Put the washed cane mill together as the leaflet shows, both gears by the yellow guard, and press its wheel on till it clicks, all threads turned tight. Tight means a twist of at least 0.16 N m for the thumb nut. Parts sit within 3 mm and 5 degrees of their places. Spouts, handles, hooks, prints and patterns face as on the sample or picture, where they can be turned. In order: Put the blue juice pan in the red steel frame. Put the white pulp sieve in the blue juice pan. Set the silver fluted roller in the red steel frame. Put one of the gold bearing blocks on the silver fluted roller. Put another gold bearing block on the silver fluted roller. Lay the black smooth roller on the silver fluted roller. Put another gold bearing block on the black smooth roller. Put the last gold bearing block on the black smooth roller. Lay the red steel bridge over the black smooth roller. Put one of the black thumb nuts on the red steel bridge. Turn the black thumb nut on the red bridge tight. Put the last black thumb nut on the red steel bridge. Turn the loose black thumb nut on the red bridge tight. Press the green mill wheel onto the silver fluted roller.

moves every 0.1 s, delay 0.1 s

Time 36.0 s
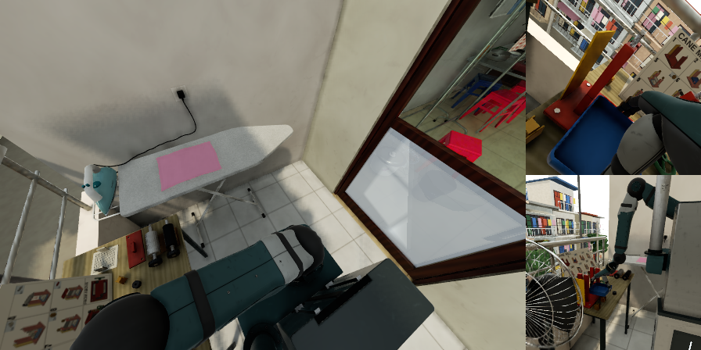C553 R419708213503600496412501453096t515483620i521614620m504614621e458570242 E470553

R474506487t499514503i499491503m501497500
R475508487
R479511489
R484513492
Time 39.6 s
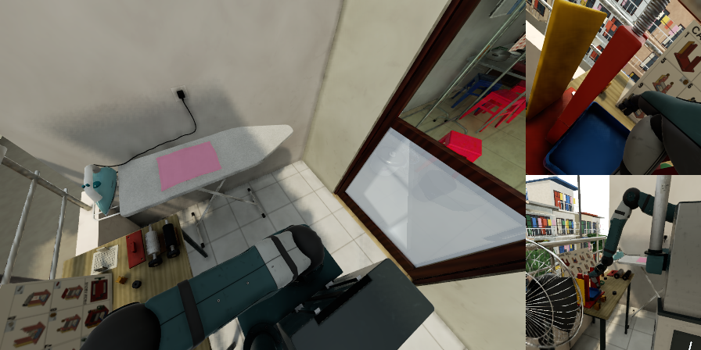C553 R404712205503600496411501454096t515474614i521620615m505620617e454577240 E470553

hold
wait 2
Rt501500501i500499501m499500500
Rt501503503i498496503m499483503
Rt501507505i496491506m500446493
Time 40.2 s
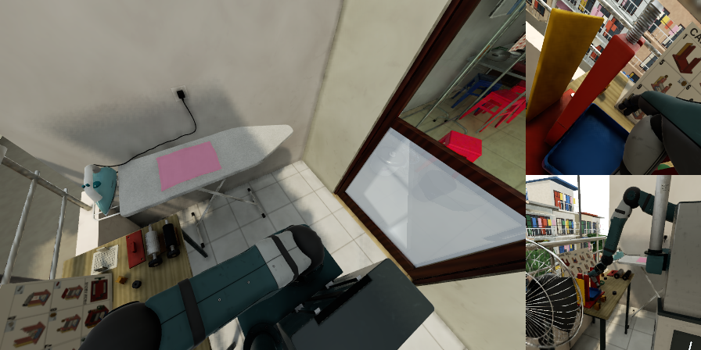C553 R404712205503600496411501454096t515473615i521620616m504619617e455577240 E470553

Rt501511507i495488507m501433472
Rt500511506i496489506m502449460
Rt500508504i498493503
Rt499504501
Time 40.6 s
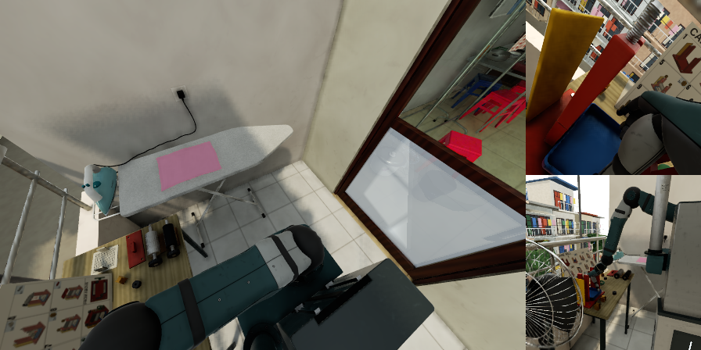C553 R404712205503600496411501454078t516485622i516607623m505548586e455577240 E470553

Rm501498493
Rm500499495
R499498500t500517502i500489502m500499496
R496494500t500518502
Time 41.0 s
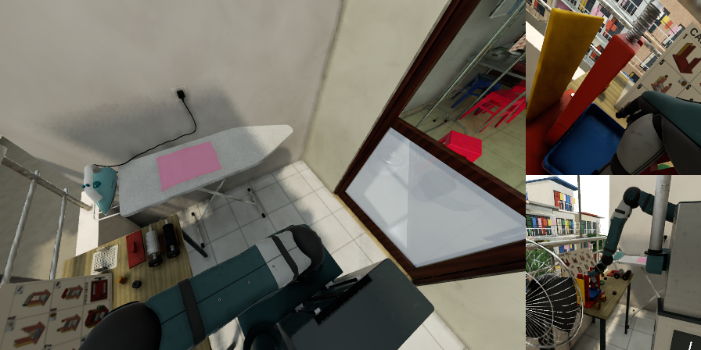C553 R404712205503600496411501454071t515488623i515605624m506544575e455577240 E470553

R492486499500500500500t500515501i500487501
R487477498t500512500i500489500
R482469498500501501500t500506500i500490500
R477462498t500504500i499500500
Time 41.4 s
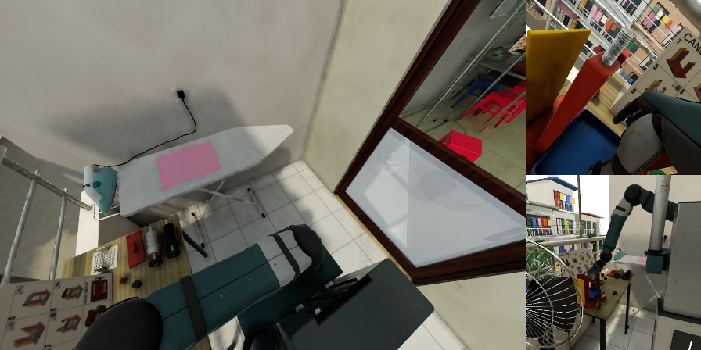C553 R400704204503600496411501454042t515509625i515587626m506543574e457571243 E470553

R475458497501500500500t500509499i500496500m500500498
R474456497501500500500t500501500i500499500m501500500
R474457497501500501500t500504500i500493500m500500499
R474458498501500501500t500497500i500498499m500500501
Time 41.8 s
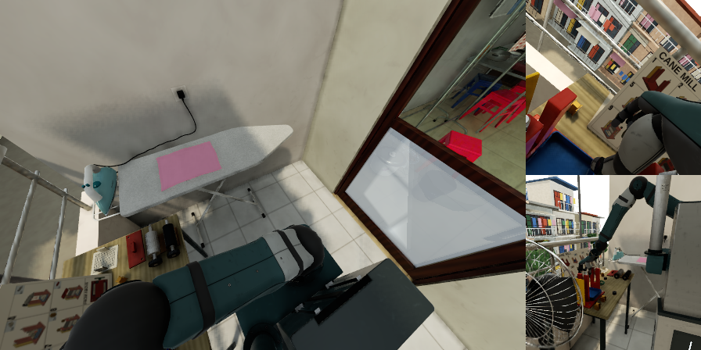C553 R389686203502600498411500455035t515514624i515584626m506543574e460563247 E470553

R470464503502501501500t500503500i500497500
R463475510502501501500t500497500i500501500
R462486515502501501500t500498500
R467495518502501502500
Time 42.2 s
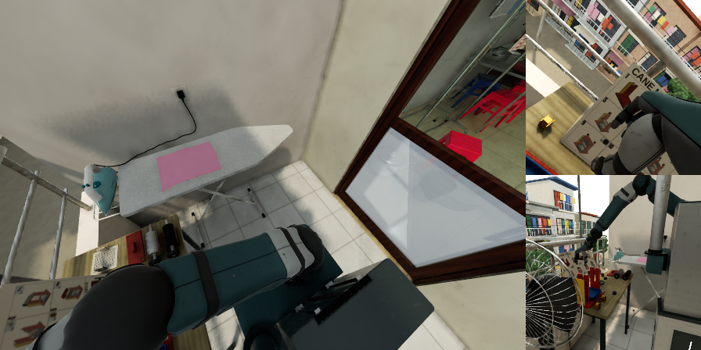C553 R375672205500600500410500456034t515514624i515581626m506543574e458563251 E470553

R477498517502501502500
R489500515
R497500510
R500500506
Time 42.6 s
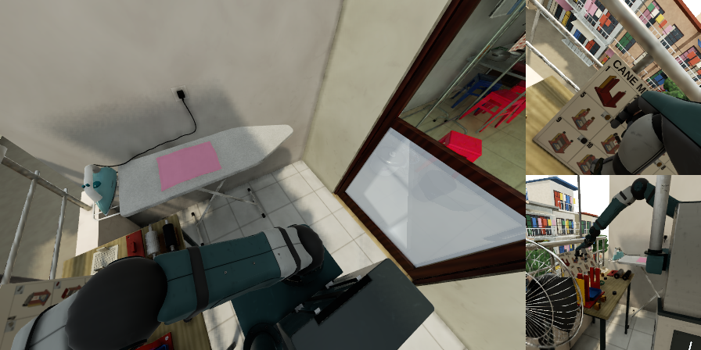C553 R367672211499600503410500457036t515512624i515582626m506543574e456565253 E470553

R500500502500500500500
hold
hold
B502500500
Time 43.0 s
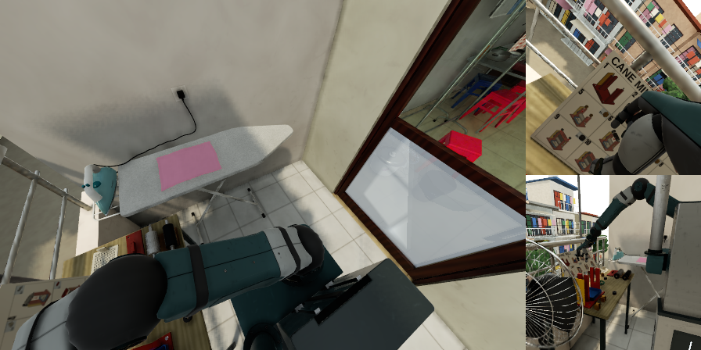C553 R366672212499600503410500457036t515512624i515582626m506543574e456565253 E470553

B509500500
B519500500
B529500499
B538500499
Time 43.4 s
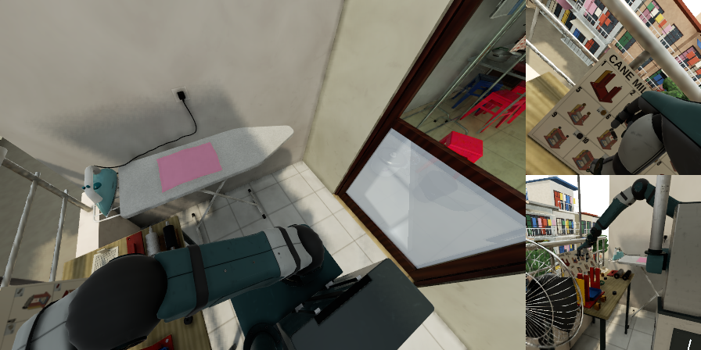C553 R366672212498600503410500457036t515512624i515582626m506543574e455565256 E470553

B546500499
B553500499
B559500498
B563500498
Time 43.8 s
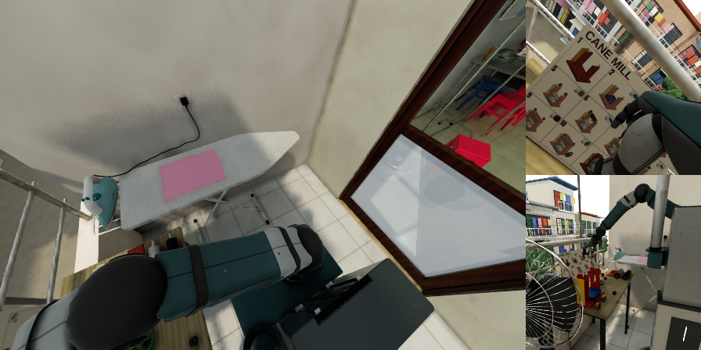C553 R366672212499600503410500457036t515512624i515582626m506543574e454565257 E470553

B567500499
B568500499
B569500499
B567500498
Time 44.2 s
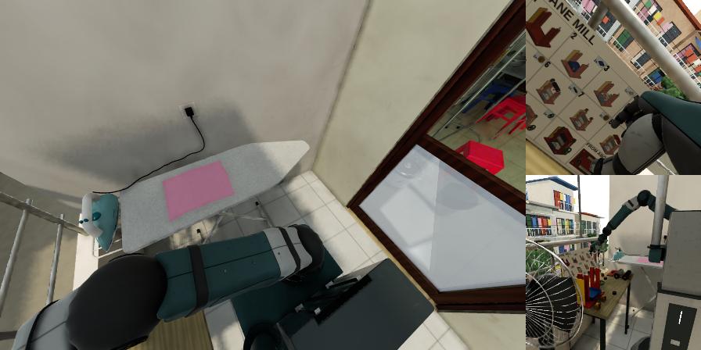C553 R366672212499600503410500457036t515512624i515582626m506543574e454565256 E470553

B564500498
B559500499
B553500499
B546500499
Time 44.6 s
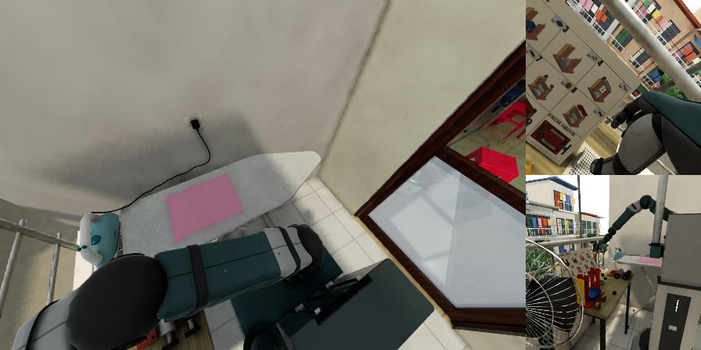C553 R367672212499600503410500457036t515512624i515582626m506543574e455565255 E470553

B538500499
B530500499
B520500500
B510500500
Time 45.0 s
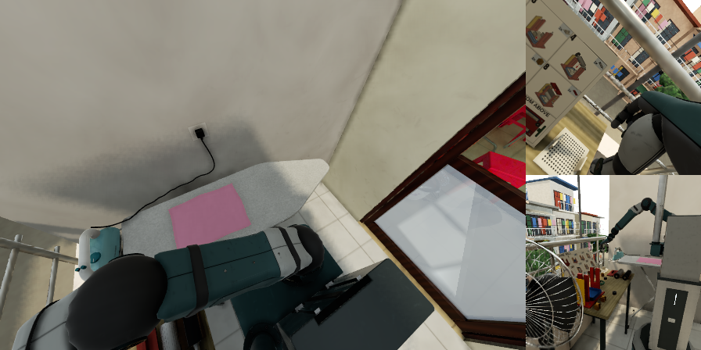C553 R367672212499600503410500457036t515512624i515582626m506543574e456565254 E470553

B503500498
B500500494
B499500492
hold
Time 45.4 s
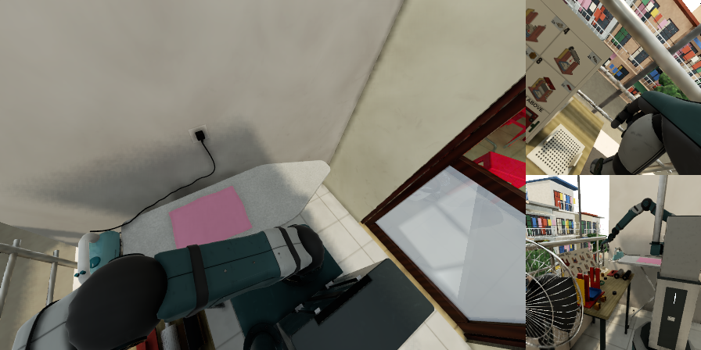C553 R366672212499600503410500457036t515512624i515582626m506543574e456565254 E470553

hold
hold
B500500500 E502500
E512501
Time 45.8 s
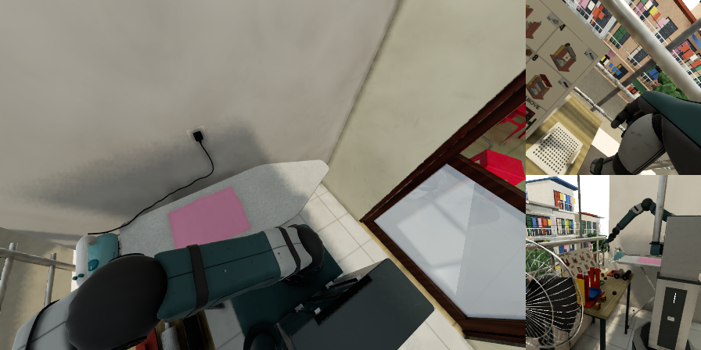C553 R366672212499600503410500457036t515512624i515582626m506543574e456565253 E470553

E531502
E554503
E578504
E601505
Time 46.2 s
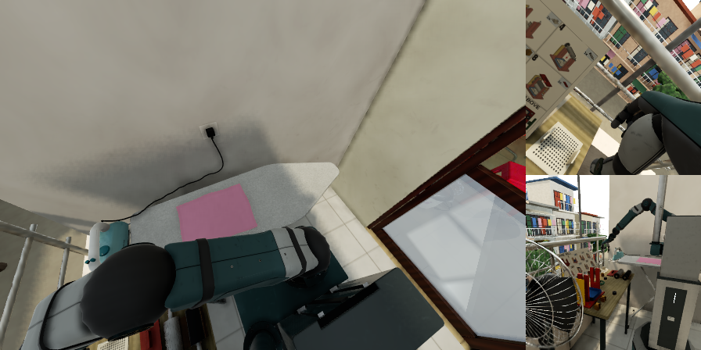C553 R365672232499600503404500471036t515512624i515582626m506543574e459565259 E479554

E623506
E642507
E657507
E668508
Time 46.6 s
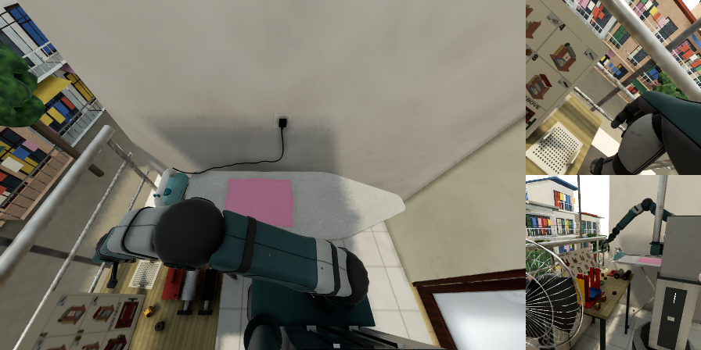C555 R383671301501600503403500524036t515512624i515582626m506543574e478564276 E510555

E676509
E681509
E681509
E677509
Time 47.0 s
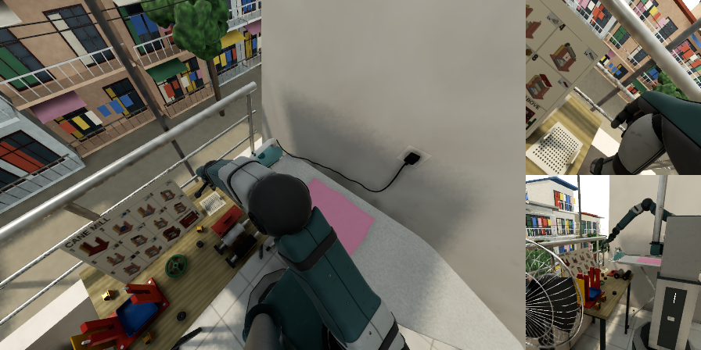C557 R462671362503600502447500585036t515512624i515582626m506543574e513564278 E554557

E669508
E658508
E643507
E624506
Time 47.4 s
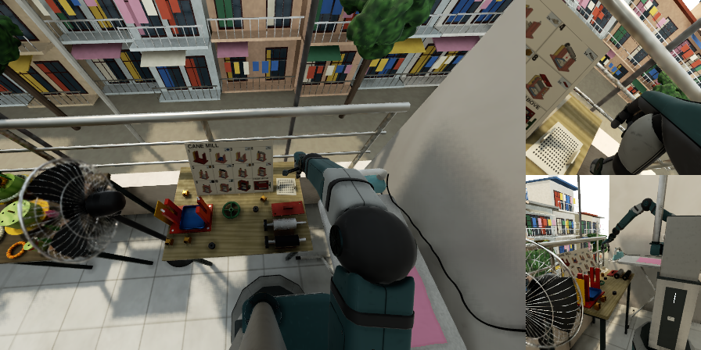C559 R557670354503600499517500599036t515512624i515582626m506543574e539563257 E596559

E603505
E580504
E555503
hold
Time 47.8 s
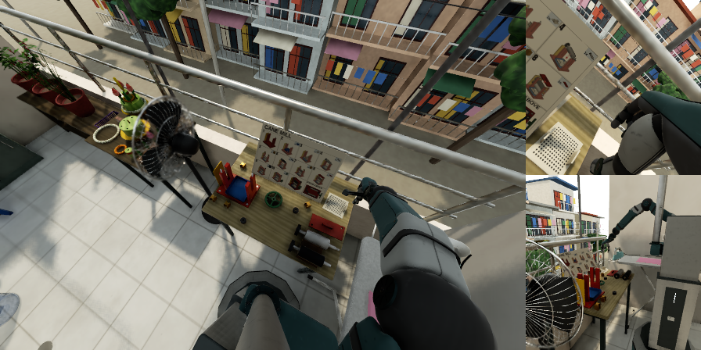C560 R602670317503600498558500582036t515512624i515582626m506543574e544563238 E621561

hold
hold
hold
hold
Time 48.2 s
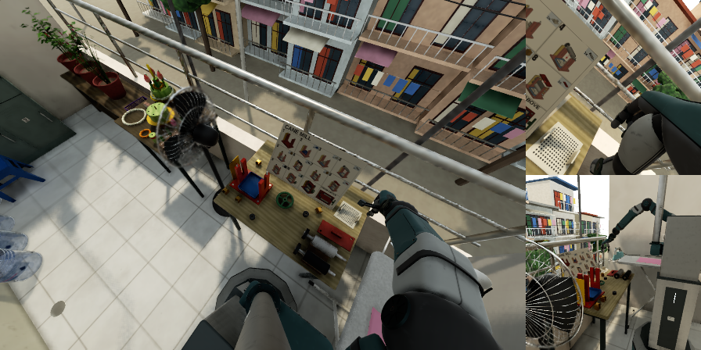C561 R607670310503600498563500577036t515512624i515582626m506543574e544563234 E625561

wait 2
R501504500
R502510500
R505520501
R507530502500500500500
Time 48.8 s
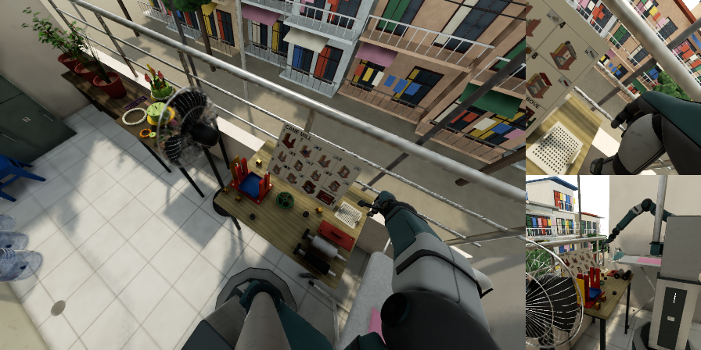C561 R608673310503600498563500577036t515512624i515582626m506543574e546566236 E625561

R510538502
R511544502500500499500
R511546502
R511545502
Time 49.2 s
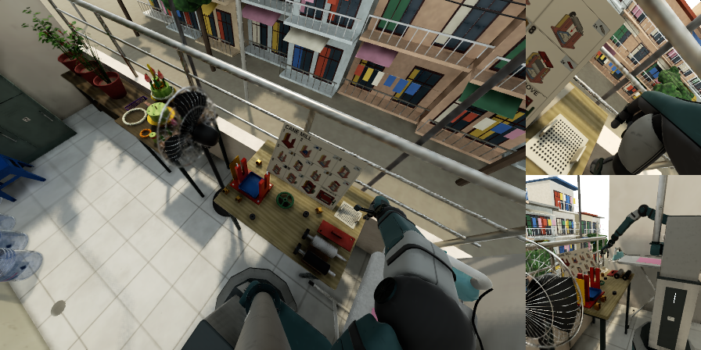C561 R612690311503600497563500577036t515512624i515582626m506543574e552580240 E625561

R509541501
R506534501
R503523500
R501514499500500500500
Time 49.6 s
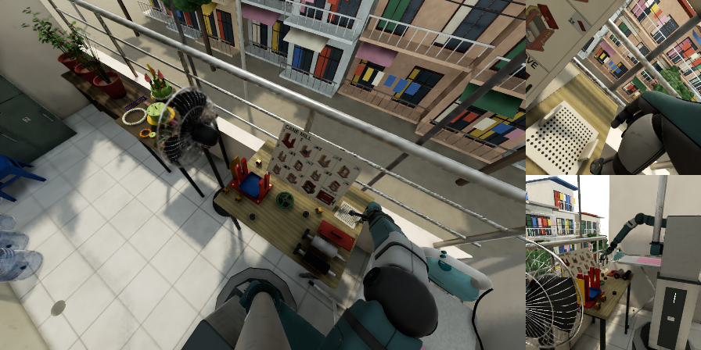C561 R616707312504600497564500577036t515512624i515582626m506543574e555593243 E625561

hold
R500501500
hold
hold
R499503499t500504500i500495500
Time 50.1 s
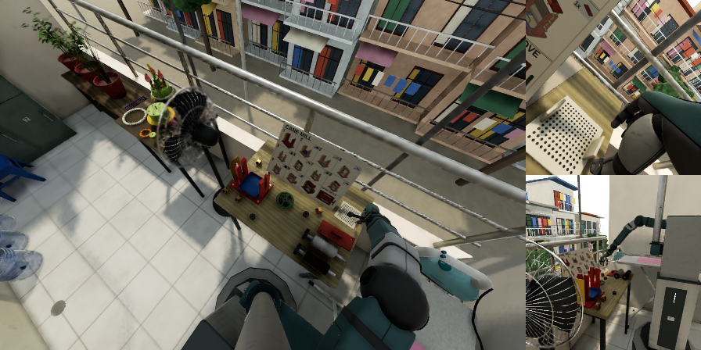C561 R616709312504600497564500577036t515512624i515582626m506543574e555595243 E625561

R499508499t500505500i500496500
R500512499t500503500i500496500
R500514500t500505499i500495499m500500499
R500513500t500499500i500499500m500500501
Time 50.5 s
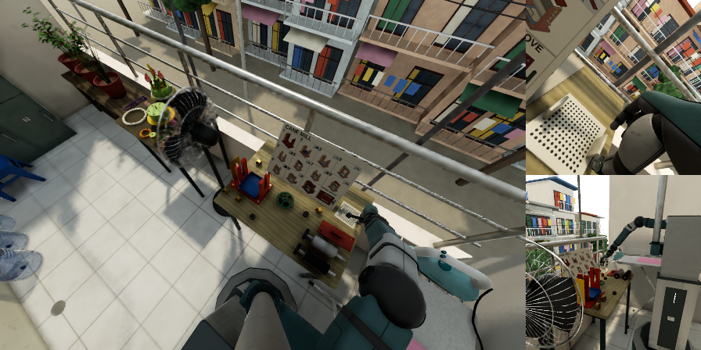C561 R616713312504600497564500577029t515516624i515577626m506543574e556599243 E625561

R499510499t500499500m500500501
R500505499
hold
R500500500
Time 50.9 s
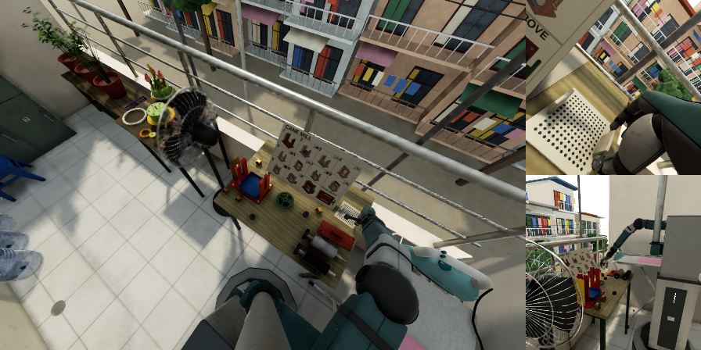C561 R616717311504600497564500577029t515516624i515577626m506543575e556601244 E625561

Rm500500499
Rt500505500i500495500
hold
Ri500494500
Rt500504500i500494500
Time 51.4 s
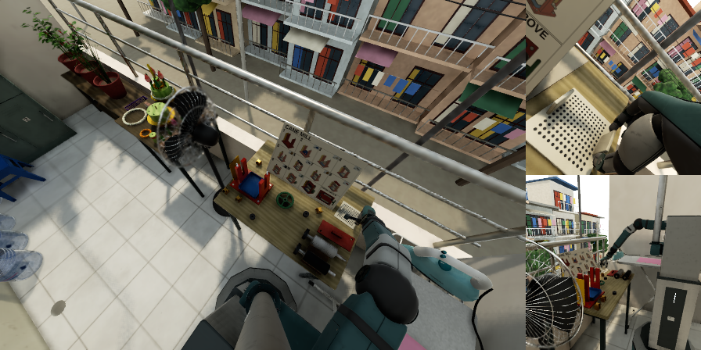C561 R616717312504600497564500577023t515520624i515572626m506543574e556601244 E625561

Ri500494500
Rt499500500i500499500
Rt500503500i500496499m500500499
Rm500500497
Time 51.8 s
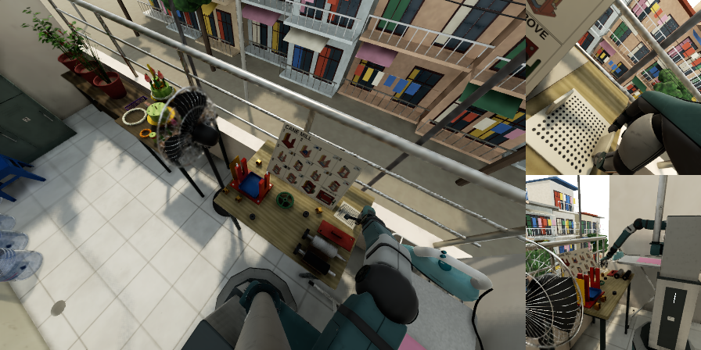C561 R616717312504600497564500577021t515521624i515569626m506543574e556601244 E625561

Rt501505499i501494499
Rm500500497
Rm500500497
Ri500495499
hold
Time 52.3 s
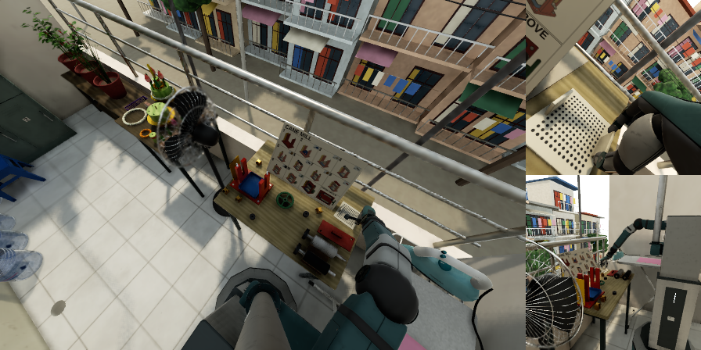C561 R616717312504600497564500577020t515521624i516568626m506543569e556601244 E625561

hold
R500500501499498498500
R500500502498494496500
R501500504496490494500
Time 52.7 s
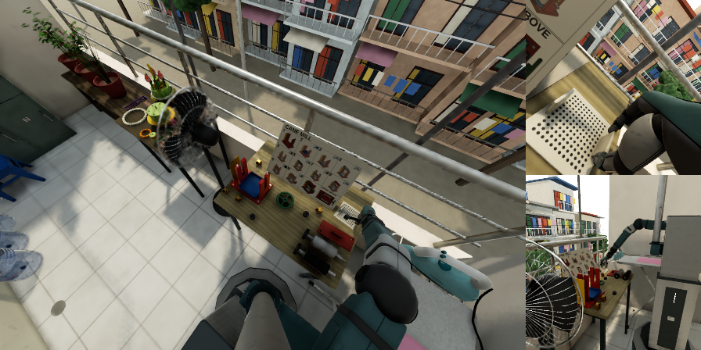C561 R616717312507600495561500580020t516521624i515568626m506543569e556601244 E625561

R501500505495486492500
R501500506494484490500
R500500506494484489500
R500500506495484488500
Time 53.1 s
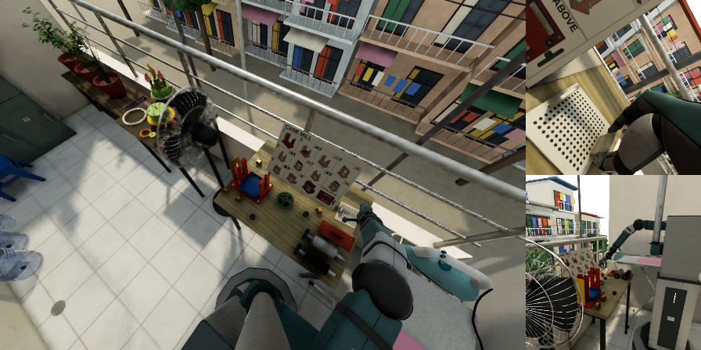C561 R617717314522597490541500591020t516521624i515568626m506543569e555603245 E625561

R499501506496484487500
R499501506496485487500
R498501505497485486500
R498502504498486485500
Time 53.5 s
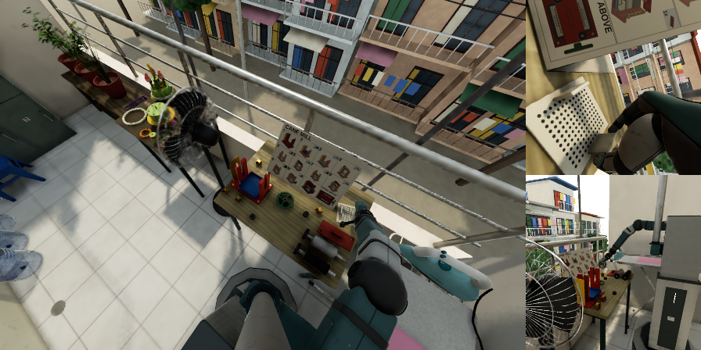C561 R618717317544590492519499598020t516521624i515568626m506543569e553604246 E625561

R498502504498487485500
R497502504498487484500
R497502503499488483500
R497502502500489483500
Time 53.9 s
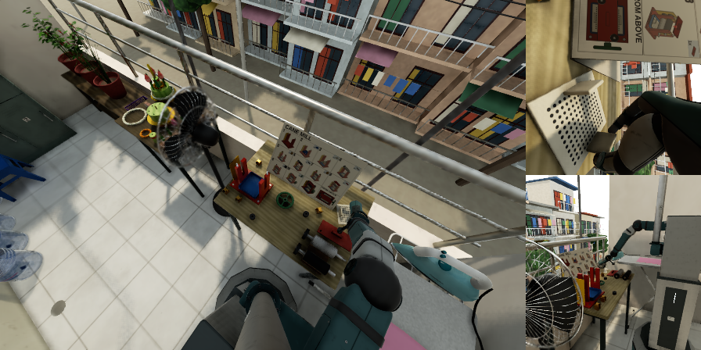C561 R618717319564576501499500600020t516521624i515568626m506543569e552605248 E625561

R498503502501491484500t499505499
R498502502501493487500
R498502501501496491500
R499501500501498496500
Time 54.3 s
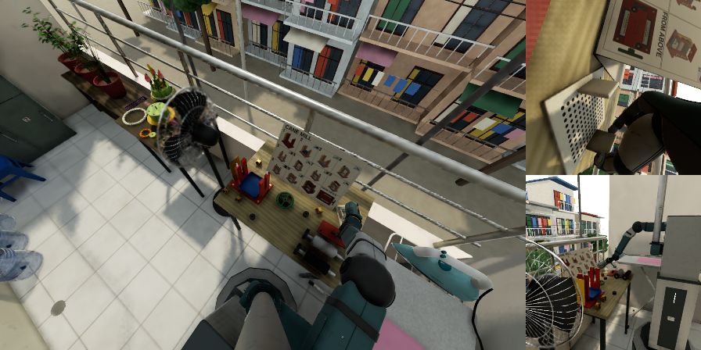C561 R617717320577563509488500599020t515521624i515568626m506543569e551608248 E625561

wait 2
Rt500503500i500496500
Rt500501500i500499500
Rt500499500i500501500
Rt500497500i500503500
Rt500495500i500505500
Rt500491500i500511499m500500502
Rt500496500i500508499
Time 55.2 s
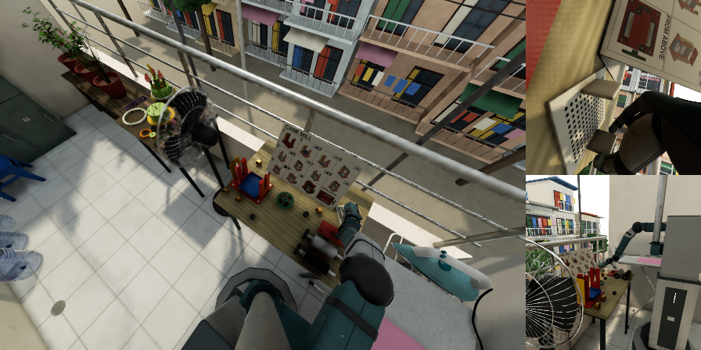C561 R617718320578562510488500599026t514517624i515573626m506543569e551608248 E625561

Rt501498500m500500504
Rm500500504
hold
R500499500
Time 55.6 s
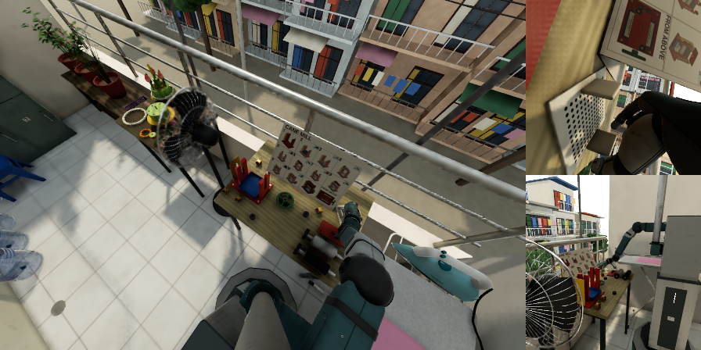C561 R617718320578562510488500599033t515513624i515580625m506543573e551608248 E625561

R500495500
R500490500
R500483500
R500479499
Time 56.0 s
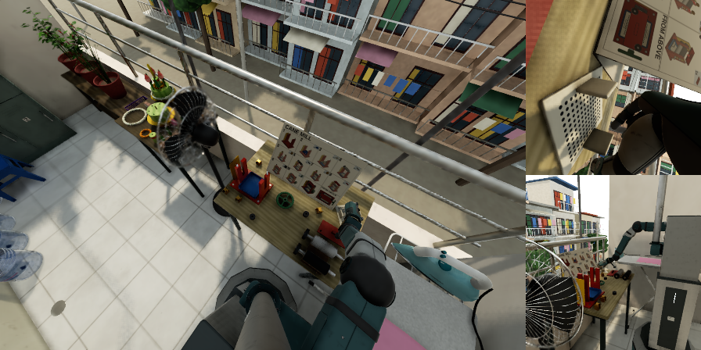C561 R617714320578562510488499599033t515513624i515580625m506543574e551605248 E625561

R500481499
R500487499
hold
R501498500
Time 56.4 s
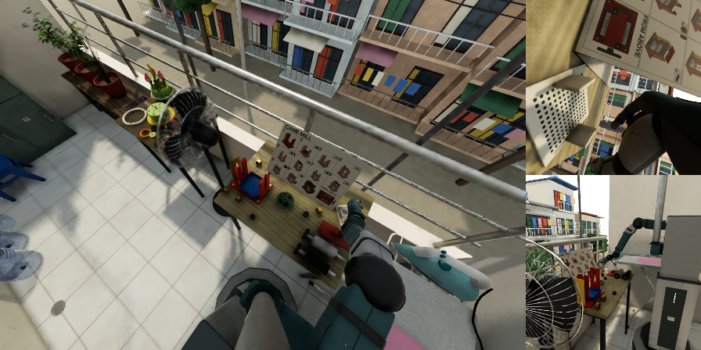C561 R617708320578562510488499599033t515513624i515580625m506543574e551599248 E625561

hold
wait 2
Rt500495501i501508500m500501505
Rt499478499i502525495m498512524
Rt499464492i504535490m497546540
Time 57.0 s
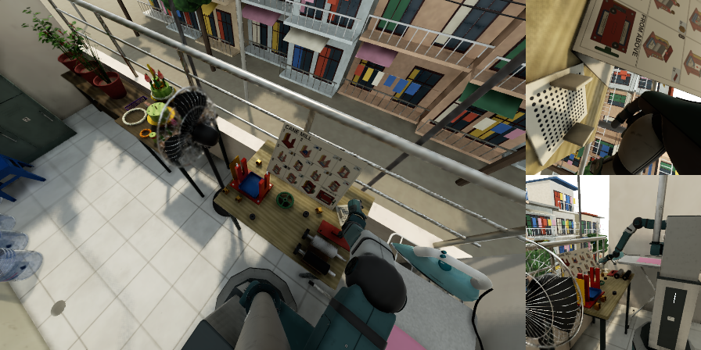C561 R617708320578562510488500599047t515506625i516590624m506545583e551599248 E625561

Rt500459483i505538484m498577529
Rt500472483i504526486m500573507
Rt500487489
Rt500496495
